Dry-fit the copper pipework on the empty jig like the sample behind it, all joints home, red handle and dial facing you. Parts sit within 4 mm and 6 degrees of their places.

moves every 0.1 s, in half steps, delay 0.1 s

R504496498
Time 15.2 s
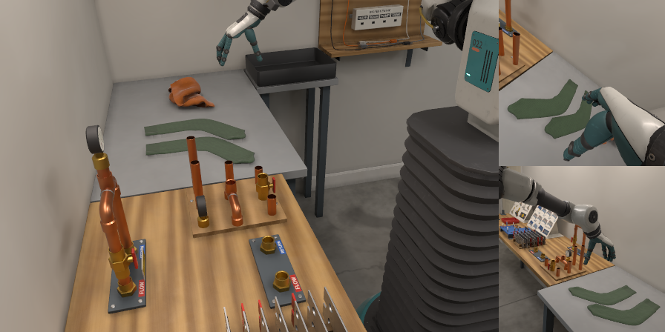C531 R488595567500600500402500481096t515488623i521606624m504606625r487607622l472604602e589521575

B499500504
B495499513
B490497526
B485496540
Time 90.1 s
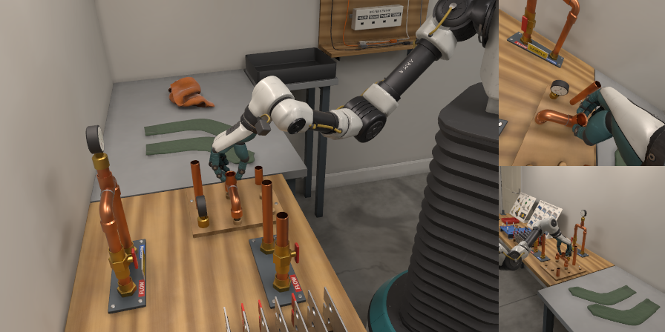C531 R482635464500600501400500505020t516529624i521565625m504564626r487559622l473561609e569619502

hold
R502482499
R503466497
R503440486
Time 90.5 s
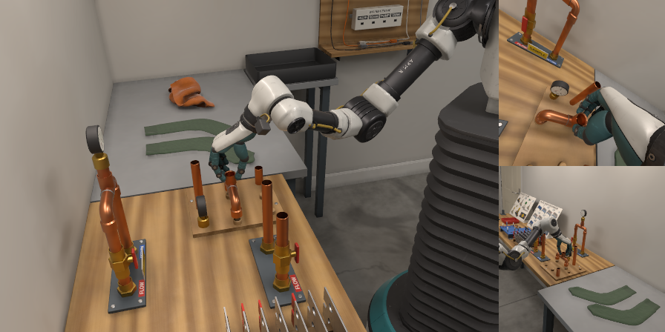C531 R482634464500600500400500505020t516529624i522565625m504564626r487559622l473561609e569618502

R503420471
R503406451
R503404436501498502500
R508410421
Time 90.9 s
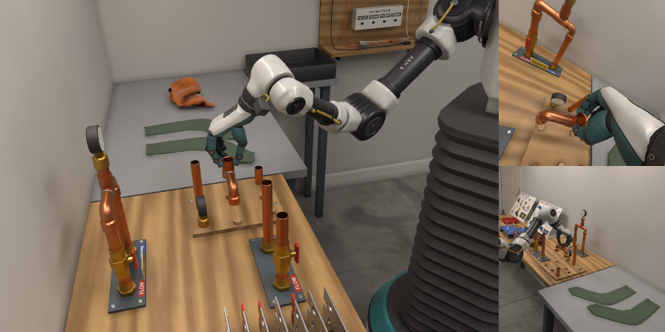C531 R482620457500600500400500505020t516530624i522565625m504564626r487559622l473561609e566613494

R513416412
R522426410
R530430407498498501500
R543438408
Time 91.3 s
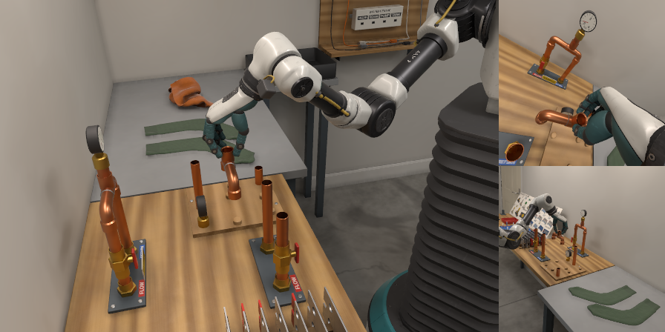C531 R484605441499600501400499504020t516530624i522565625m504564626r487559622l473561609e566602476

R556444411499498503500
R569454416
R574462423
R573476436
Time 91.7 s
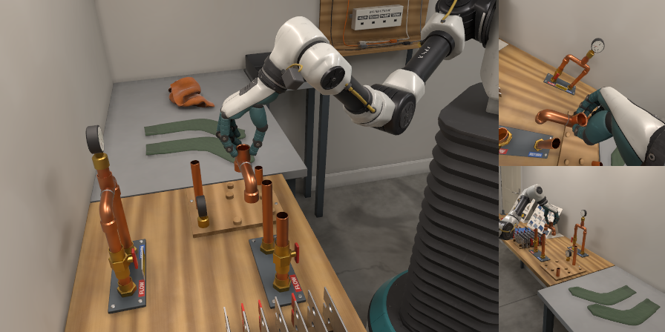C531 R494596424498600500400498503020t516530624i522565625m504564626r487559622l473561609e572594462

R562488452
R544502470
R527510482
hold
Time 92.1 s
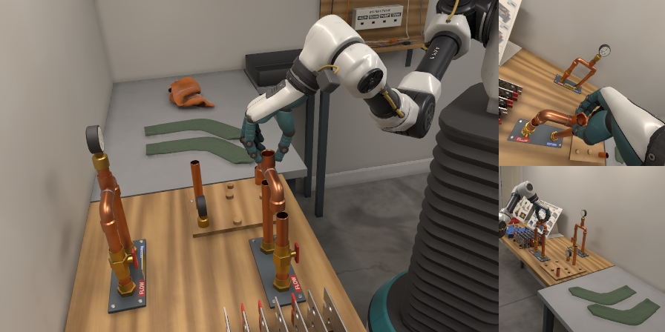C531 R505594415498600500400498503020t516530624i522565625m504564626r487559622l473561609e580593455

R507500497
R504496500
hold
hold
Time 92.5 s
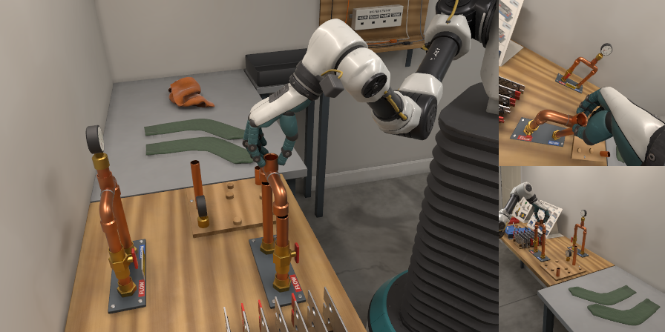C531 R505595414498600500400498503020t516530624i522565625m504564626r487559622l473561609e581594454

hold
R503498501
R504502498500498500500
R504506498
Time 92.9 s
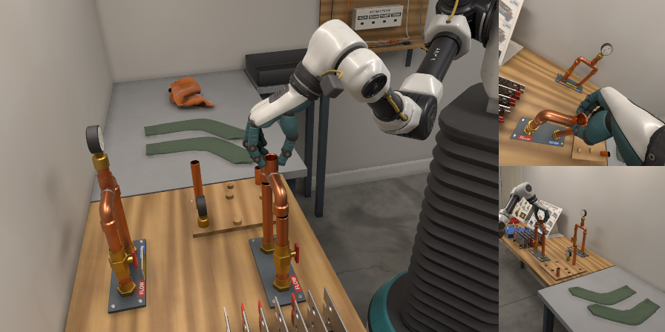C531 R506596414498600500400498503020t516530624i522565625m504564626r487559622l473561609e581594454

R506508498
R504508500
R504508500
R503508501
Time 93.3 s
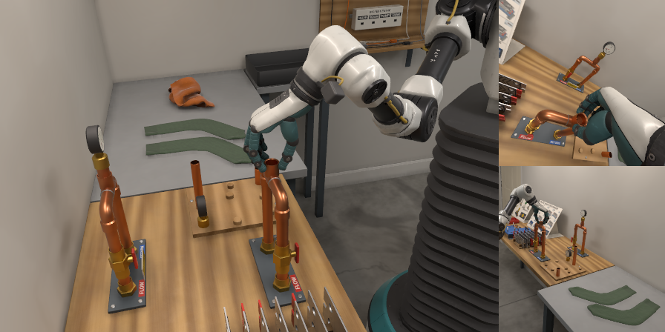C531 R506598414499600500400499502020t516530624i522565625m504564626r487559622l473561609e582596455

R503508501
R503508501
R503508501
R504508498
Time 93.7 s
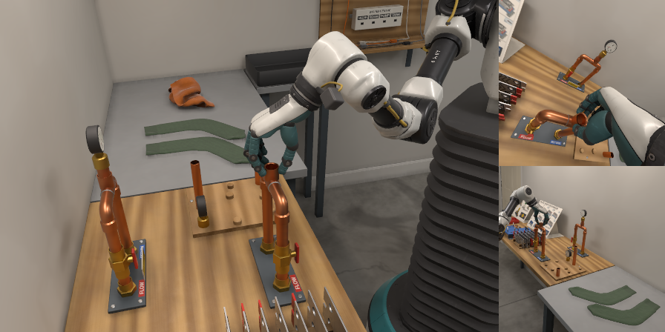C531 R506601414499600500400499502020t516530624i522565625m504564626r487559622l473561609e582597455

R504504498
hold
R503500501
hold
hold
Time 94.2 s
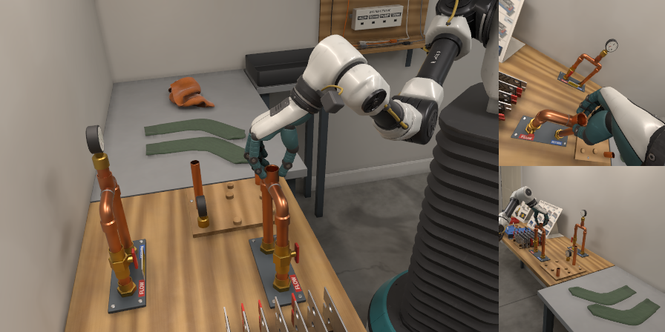C531 R506602414498600500400498502020t515530624i522564625m504564626r487559622l473561609e582598456

R503496501
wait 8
Rt500508498i499495499m500496499
Rt500502500i500499500m500499500
Rt500498500i500502500m500502500r500502500l500502500
Rt500497500i500504500m500504500r500504500l500504500
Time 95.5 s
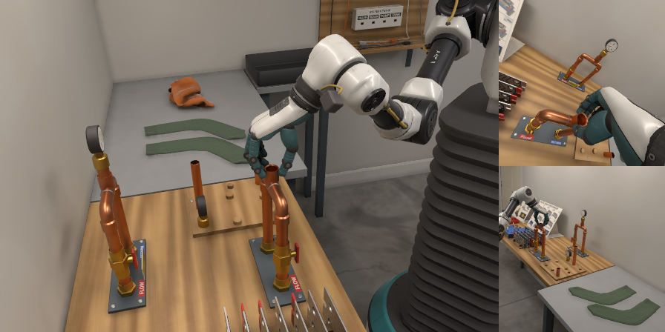C531 R506601414499600500400499502022t515529624i521565625m504565626r487559622l473561609e582598456

Rt500494500i500507500m500508500r500509500l500509500
Rt500491500i500509500m500509500r500513500l500511500
Rt500493500i500505500l500511500
Rm500502499r500507500
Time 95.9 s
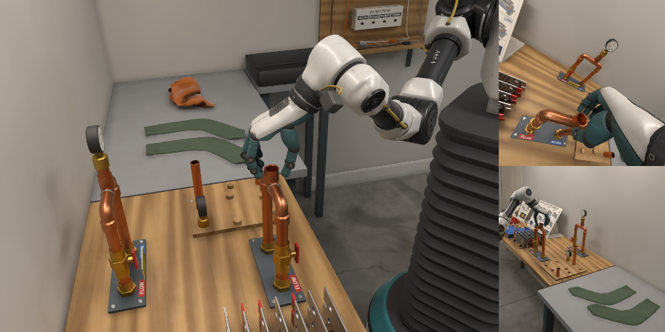C531 R506602414499600500400499502037t515521624i521574625m504573626r487570622l472572609e582598456

Rt500499500
hold
R503492501i500501500m500501500r500501500l500501500
R503482501
R503472503t500499500
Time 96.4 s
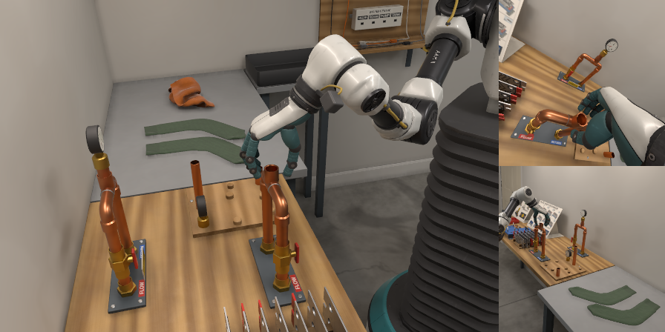C531 R506602414499600500400499502040t515519624i521574625m504574625r487575622l472577609e582598456

R503464507
R503466516
R500482541
R498504566t500501500i500499500m500499500
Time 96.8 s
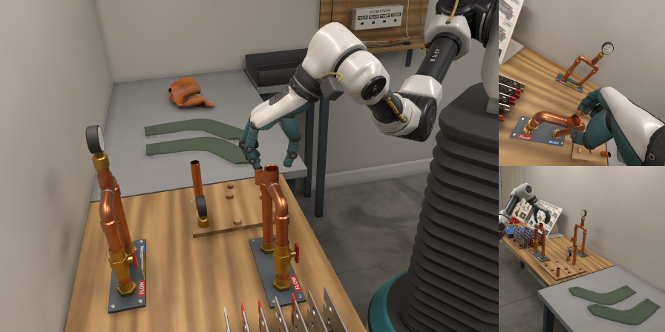C531 R506596415498600500400498502042t515518624i521575625m504575625r487575622l472577609e581596455

R494528594
R493538605t500502500m501500500r500499500l500499500
R492548610502502499500t500501500m500499500
R494550609t500501500i500499500m501500500
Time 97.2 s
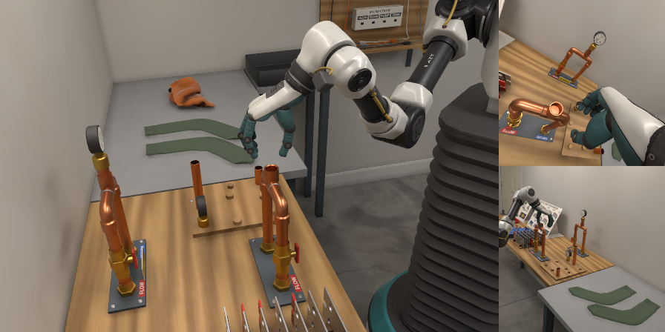C531 R504600431498600500400498502040t515519624i521574625m504574625r487575622l472577609e578605465

R494554609t500506499i499497500m500499500r500499500l500499500
R495554606499502498500t500501500i499500500
R495556605i499500500
R495558605i500501500m500499500
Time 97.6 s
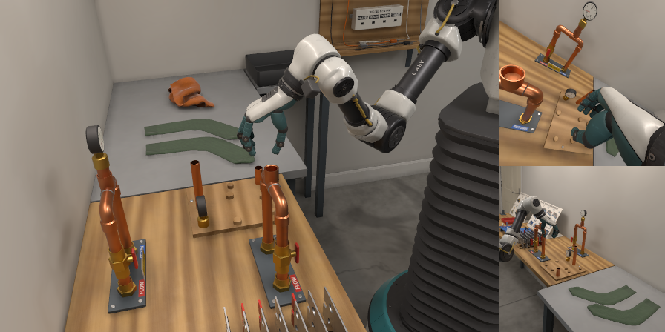C531 R503611452499600500400499503035t515523624i521572625m504574625r487574622l472576609e575617485

R494560603502502499500
R494562603
R493564601
R494564594
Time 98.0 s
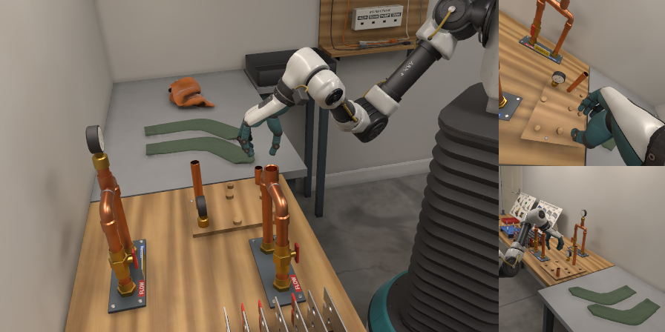C531 R501623472500600500400500504037t515521624i521573625m504573625r487574622l472576609e573623514

R496558578
R498548557
R500536535
R502526519
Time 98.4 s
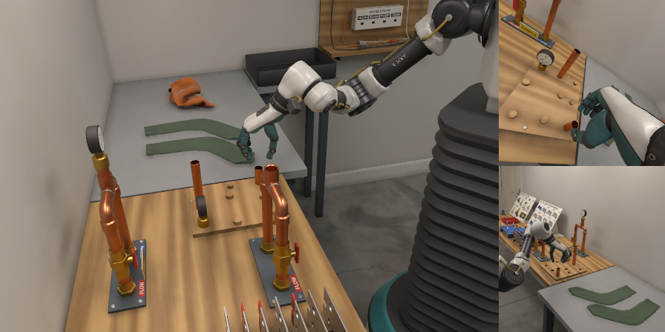C531 R500634486500600501400500504037t515521624i521573625m504573625r487574622l472576609e574617543

R501514508
R501504502500502500500
hold
hold
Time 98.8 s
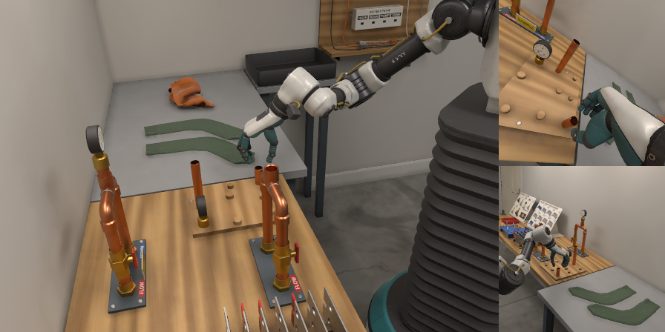C531 R500639490500600500400500505037t515521624i521573625m504573625r487574622l472576609e574615548

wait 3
R502496499
hold
hold
R502506499i500499500r500499500l500499500
R501516497r500498500l500498500
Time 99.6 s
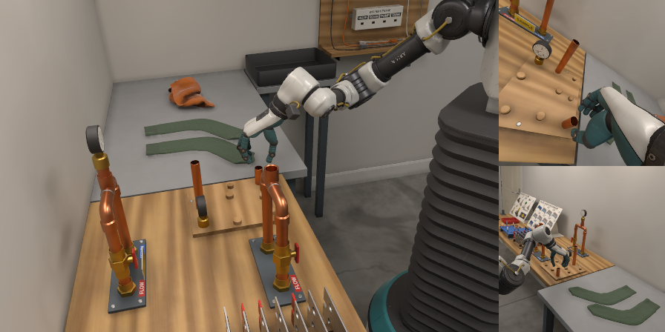C531 R499639490500600500400500505037t515521624i521573625m504573625r487574622l472576609e574615548

R501530497t500505500i500497500m500499500
R501536497t500502500m500498500r500498500l500498500
R502534499t500504500m500499500
R502524499t500499500m500501500
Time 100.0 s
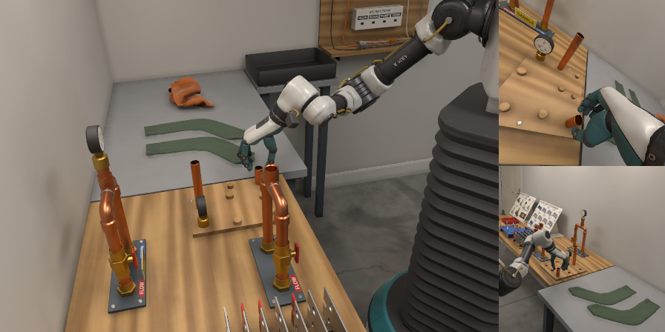C531 R499645490500600500400500505032t515524624i521571625m504571625r487571622l472573609e577618546

R502512499m500499500
R502504499
hold
Rt500504500i500495500m500496500r500495500l500495500
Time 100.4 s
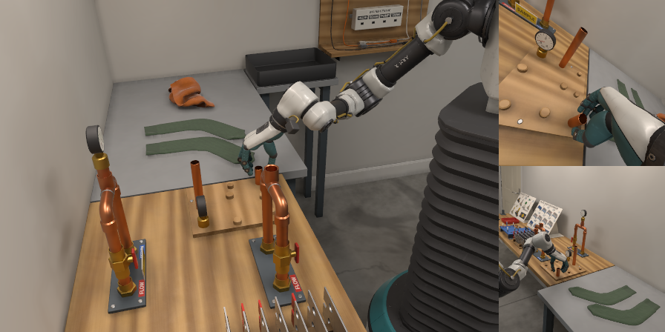C531 R499648490500600500400500505032t515523624i521570625m504571625r487571622l472573609e579620545

Rm500496500
Rt500504500i500495500m500496500r500495500l500495500
Rt500504500i500495500m500496500r500495500l500494500
Rt500504500i500495500m500496500r500495500l500494500
